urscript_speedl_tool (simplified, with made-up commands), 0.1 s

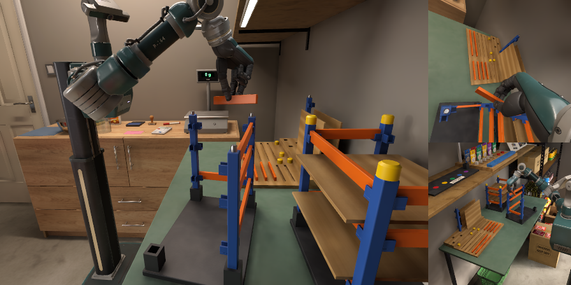R 42 75 620, -1 99 -15, 70 11 71, 3, tips 14 38 124, 23 55 125, 6 56 125, -11 42 56, -22 42 51. Base. Camera 400, -1 31 95, 100 2 0

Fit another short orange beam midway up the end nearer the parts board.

speedl(in_tool([0.036, -0.213, 0.082, 0.00, -0.06, -0.57]), a=5)
rq_move(255)
set_thumb([0.000, 0.000, 0.000])
set_index([0.000, 0.000, 0.000])
set_middle([0.000, 0.000, 0.000])
set_ring([0.000, 0.000, 0.000])
set_little([0.000, 0.000, 0.000])
set_base([0.000, 0.000, 0.00])
